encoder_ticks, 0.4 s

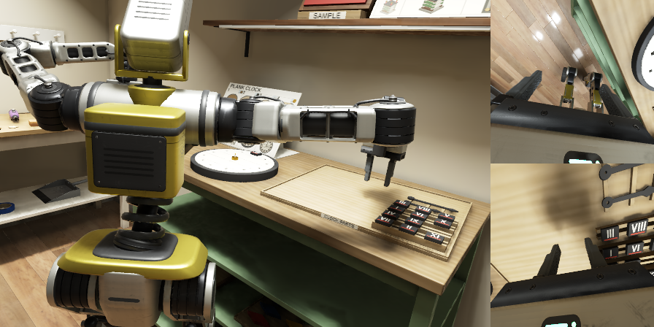R joints 73 114 -73 95 -83 90 21, 220 -608 80, 0 0 -100, -63 -78 0, 47. L joints 114 47 -91 117 -68 97 -109, 360 162 171, 0 0 -100, 0 -100 0, 110. Torso joints 344. Base. Camera -744 -204 388, 96 -2 -29, 1 -100 8
2875,3348,1214,3132,1107,3073,2288,47,3346,2581,1011,3374,1276,3153,808,110,344,0,0,2048

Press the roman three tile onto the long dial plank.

2895,3397,1170,3033,1104,3066,2131,47,3345,2581,1010,3375,1275,3152,808,110,345,0,0,2048
